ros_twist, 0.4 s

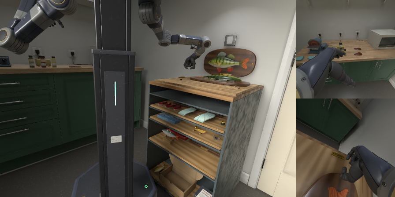R 310 -636 945, 0 0 -100, 96 27 0, 15, tips 17 26 106, 17 69 108, 6 44 75, -10 40 66, -22 39 59. L 400 318 1209, 51 -39 -76, -77 -61 -21, 96, tips 15 12 123, 21 -106 124, 4 -106 125, -13 -107 122, -28 -104 102. Base. Camera -754 39 1010, 92 -29 -26, -29 -96 4

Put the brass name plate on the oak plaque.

right_twist: {linear: {x: 0.087, y: 0.056, z: -0.079}, angular: {x: 0.00, y: 0.01, z: 0.47}}
right_gripper: {position: 0.016}
right_thumb: {thumb_x: 0.000, thumb_y: 0.000, thumb_z: 0.000}
right_index: {index_x: 0.000, index_y: 0.000, index_z: 0.000}
right_middle: {middle_x: 0.000, middle_y: 0.000, middle_z: 0.000}
right_ring: {ring_x: 0.000, ring_y: 0.000, ring_z: 0.000}
right_little: {little_x: 0.000, little_y: 0.000, little_z: 0.000}
left_twist: {linear: {x: 0.000, y: 0.001, z: 0.000}, angular: {x: 0.00, y: 0.00, z: 0.00}}
left_gripper: {position: 0.096}
left_thumb: {thumb_x: 0.000, thumb_y: 0.000, thumb_z: 0.000}
left_index: {index_x: 0.000, index_y: 0.000, index_z: 0.000}
left_middle: {middle_x: 0.000, middle_y: 0.000, middle_z: 0.000}
left_ring: {ring_x: 0.000, ring_y: 0.000, ring_z: 0.000}
left_little: {little_x: 0.000, little_y: 0.000, little_z: 0.000}
cmd_vel: {linear: {x: 0.000, y: 0.000}, angular: {z: 0.000}}
